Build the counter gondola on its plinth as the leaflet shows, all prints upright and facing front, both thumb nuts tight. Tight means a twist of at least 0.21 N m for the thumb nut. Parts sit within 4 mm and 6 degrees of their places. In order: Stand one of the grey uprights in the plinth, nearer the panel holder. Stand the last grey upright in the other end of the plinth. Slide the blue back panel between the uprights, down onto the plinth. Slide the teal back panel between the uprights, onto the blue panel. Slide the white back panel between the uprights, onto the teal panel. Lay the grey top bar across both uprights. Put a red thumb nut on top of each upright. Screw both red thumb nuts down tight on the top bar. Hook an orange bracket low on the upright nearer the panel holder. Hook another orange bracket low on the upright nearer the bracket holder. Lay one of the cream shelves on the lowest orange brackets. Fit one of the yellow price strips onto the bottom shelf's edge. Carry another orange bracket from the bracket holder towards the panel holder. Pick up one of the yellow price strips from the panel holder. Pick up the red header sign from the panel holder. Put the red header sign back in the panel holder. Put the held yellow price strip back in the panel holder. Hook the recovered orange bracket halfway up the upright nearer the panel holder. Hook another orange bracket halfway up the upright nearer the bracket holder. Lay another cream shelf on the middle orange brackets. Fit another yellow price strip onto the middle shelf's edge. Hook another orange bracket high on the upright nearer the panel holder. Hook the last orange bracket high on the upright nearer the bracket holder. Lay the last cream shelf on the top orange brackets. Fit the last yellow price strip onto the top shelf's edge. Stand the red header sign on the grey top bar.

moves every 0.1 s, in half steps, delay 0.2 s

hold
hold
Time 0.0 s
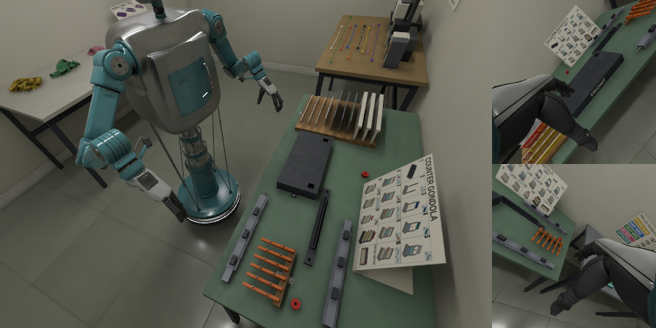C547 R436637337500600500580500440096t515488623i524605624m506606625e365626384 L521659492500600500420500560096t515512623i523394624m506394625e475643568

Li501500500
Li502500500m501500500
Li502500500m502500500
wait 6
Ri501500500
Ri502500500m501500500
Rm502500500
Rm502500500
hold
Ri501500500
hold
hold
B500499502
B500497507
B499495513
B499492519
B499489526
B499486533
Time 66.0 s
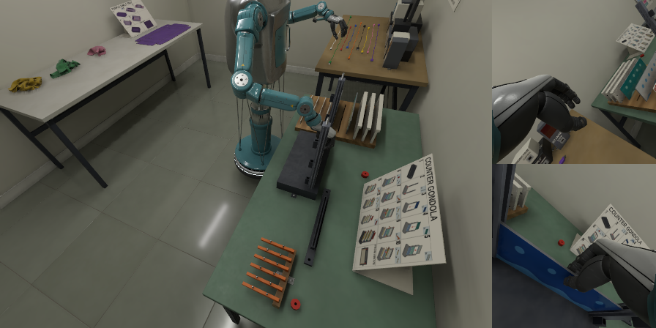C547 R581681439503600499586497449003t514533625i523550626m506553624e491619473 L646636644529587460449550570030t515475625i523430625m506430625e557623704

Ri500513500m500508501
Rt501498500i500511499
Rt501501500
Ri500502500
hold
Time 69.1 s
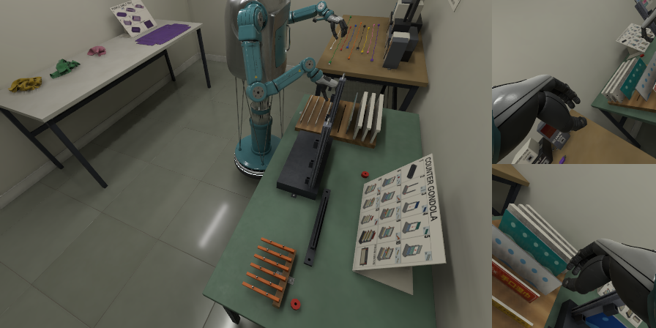C547 R612669517521597490589477461017t515530625i523563626m506563625e514646505 L646636644529587460449550570030t515475625i523430625m506431625e557623704

R597530531e589482525
R593532525501502498500e584476521
R587532518e576476531
R572528514501502498500e561478532
R557524509
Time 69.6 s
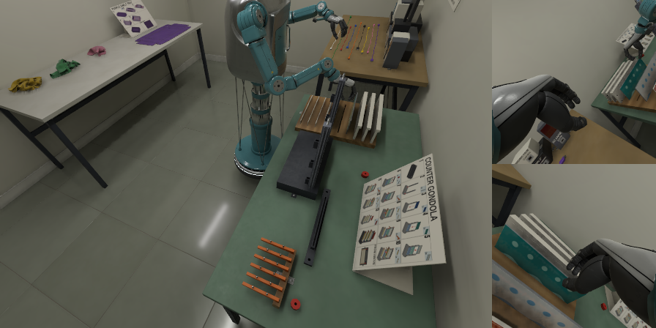C547 R635675525522597489588476460017t515530625i523563626m506563625e537641515 L646636644529587460449550570030t515475625i523430625m506430625e557623704

R537518503
R521512502
R509506499
hold
hold
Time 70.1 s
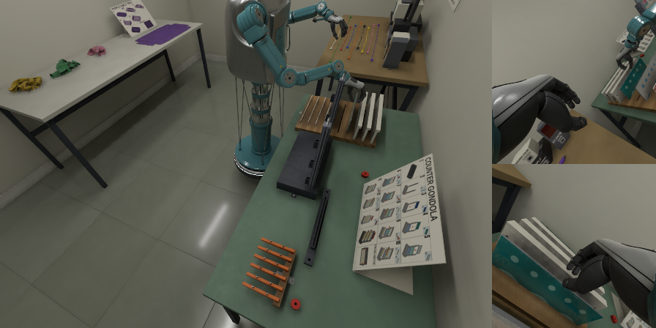C547 R647680528522597489588475459017t515530625i523563626m506563625e545638520 L646636644529587460449550570030t515475625i523430625m506430625e557623704

hold
hold
R500514500502502501500
R500528500
R498542499
R498550499
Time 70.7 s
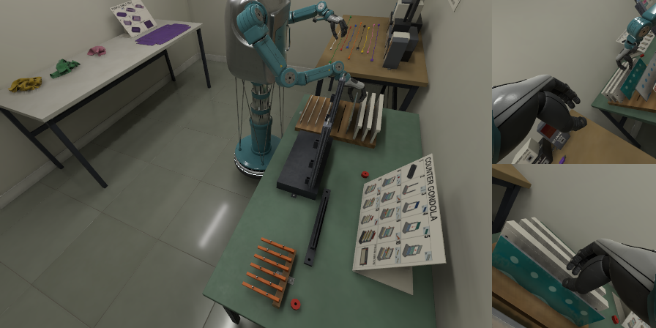C547 R647682527522597490588476458017t515530625i523563626m506563625e545638521 L646636644529587460449550570030t515475625i523430625m506430625e557623704

R500542500
R500526500
hold
R500504500
hold
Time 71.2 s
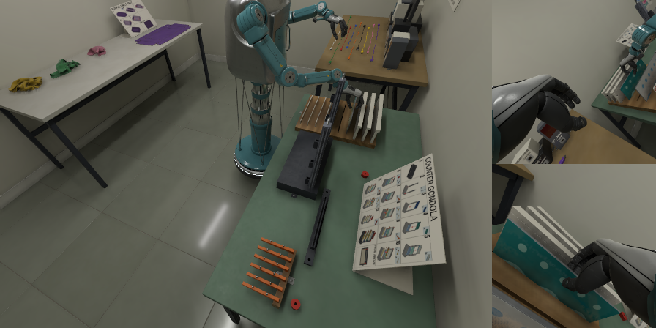C547 R647691527522597490588476458017t515530625i523563626m506563625e545638523 L646636644529587460449550570030t515475625i523430625m506430625e557623704

hold
Rt500504500i500496500m500498501
Rt500506500i500494500m500496501
Rt500506500i500494500m500495500
Rt500506500i500494500m500494500
